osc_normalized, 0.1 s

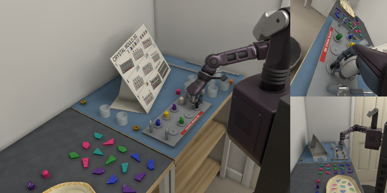R 428 -26 34, 0 0 -100, -17 99 0, 6, tips 14 27 104, 17 53 105, 6 38 53, -8 36 47, -18 35 43. Base. Camera -375 555 759, 76 -32 -57, -42 -90 -6

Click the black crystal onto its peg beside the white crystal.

[0.001, 0.000, -0.011, 0.000, 0.000, 0.000, 1.00, 0.000, 0.000, 0.000, 0.000, 0.000, 0.000, 0.000, 0.000, 0.000, 0.000, 0.000, 0.000, 0.000, 0.000, 0.000, 0.000, 0.000, 0.000]
